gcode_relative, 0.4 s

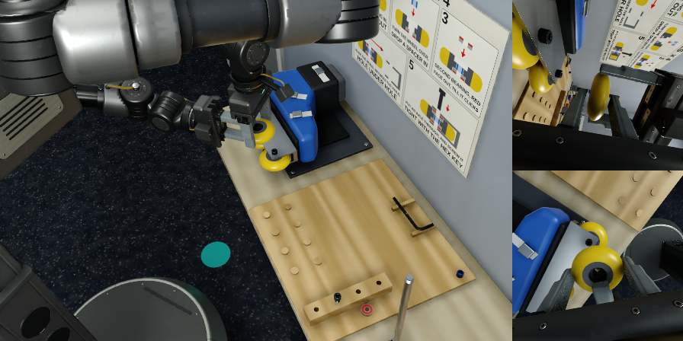R 412 -282 891, 0 0 -100, -99 -13 0, 71. L 409 -265 886, 13 -99 0, 0 0 100, 33. Camera -185 -747 1605, 52 43 -74, 51 -85 -13

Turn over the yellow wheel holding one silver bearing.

T1 G91 G1 X0.0 Y0.0 Z0.0 A0.0 B0.0 C0.0 S60.6
T2 G91 G1 X-0.6 Y4.4 Z0.4 A0.0 B0.0 C0.0 S45.8
